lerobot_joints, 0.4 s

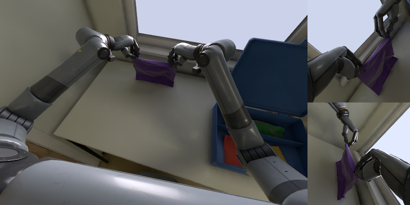R joints 31 18 -22 106 45 -65 -10, 618 7 993, 23 30 -93, 56 74 38, 0, tips 16 45 121, 24 58 124, 6 57 125, -13 51 121. L joints 24 55 -21 111 61 -47 2, 641 199 993, 30 -22 -93, -75 54 -37, 0, tips 17 -43 121, 24 -58 125, 6 -55 124, -13 -51 121. Torso joints 655. Base. Head 10 56. Camera 120 13 1397, 55 10 -83, 17 -99 0
{"right_j1.pos": 30.7, "right_j2.pos": 17.6, "right_j3.pos": -22.2, "right_j4.pos": 106.5, "right_j5.pos": 44.5, "right_j6.pos": -65.4, "right_j7.pos": -10.5, "right_grip.pos": 0, "right_thumb_x.pos": 16.1, "right_thumb_y.pos": 45.1, "right_thumb_z.pos": 121.1, "right_index_x.pos": 24.5, "right_index_y.pos": 57.6, "right_index_z.pos": 124.4, "right_middle_x.pos": 5.6, "right_middle_y.pos": 57.2, "right_middle_z.pos": 124.8, "right_ring_x.pos": -12.9, "right_ring_y.pos": 51.1, "right_ring_z.pos": 120.9, "left_j1.pos": 23.8, "left_j2.pos": 55.2, "left_j3.pos": -20.7, "left_j4.pos": 111.2, "left_j5.pos": 61.3, "left_j6.pos": -46.6, "left_j7.pos": 2.1, "left_grip.pos": 0, "left_thumb_x.pos": 17.4, "left_thumb_y.pos": -43.3, "left_thumb_z.pos": 121.5, "left_index_x.pos": 24.5, "left_index_y.pos": -58.1, "left_index_z.pos": 125.0, "left_middle_x.pos": 5.6, "left_middle_y.pos": -55.5, "left_middle_z.pos": 123.9, "left_ring_x.pos": -12.9, "left_ring_y.pos": -50.8, "left_ring_z.pos": 121.0, "t1.pos": 654.8, "forward.pos": 0.0, "left.pos": 0.0, "turn_left.pos": 0.0, "pan.pos": 9.9, "tilt.pos": 56.0}

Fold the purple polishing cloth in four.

{"right_j1.pos": 25.4, "right_j2.pos": 17.5, "right_j3.pos": -23.9, "right_j4.pos": 110.6, "right_j5.pos": 41.6, "right_j6.pos": -63.8, "right_j7.pos": -9.6, "right_grip.pos": 0, "right_thumb_x.pos": 20.1, "right_thumb_y.pos": 62.8, "right_thumb_z.pos": 113.0, "right_index_x.pos": 23.5, "right_index_y.pos": 44.3, "right_index_z.pos": 118.4, "right_middle_x.pos": 5.6, "right_middle_y.pos": 49.3, "right_middle_z.pos": 120.7, "right_ring_x.pos": -13.0, "right_ring_y.pos": 51.0, "right_ring_z.pos": 120.9, "left_j1.pos": 17.3, "left_j2.pos": 56.1, "left_j3.pos": -19.4, "left_j4.pos": 115.2, "left_j5.pos": 59.2, "left_j6.pos": -43.5, "left_j7.pos": 2.3, "left_grip.pos": 0, "left_thumb_x.pos": 20.2, "left_thumb_y.pos": -61.6, "left_thumb_z.pos": 113.3, "left_index_x.pos": 23.5, "left_index_y.pos": -42.0, "left_index_z.pos": 118.7, "left_middle_x.pos": 5.6, "left_middle_y.pos": -49.0, "left_middle_z.pos": 120.7, "left_ring_x.pos": -13.0, "left_ring_y.pos": -50.7, "left_ring_z.pos": 121.0, "t1.pos": 654.9, "forward.pos": 0.0, "left.pos": 0.0, "turn_left.pos": 0.0, "pan.pos": 9.9, "tilt.pos": 56.1}
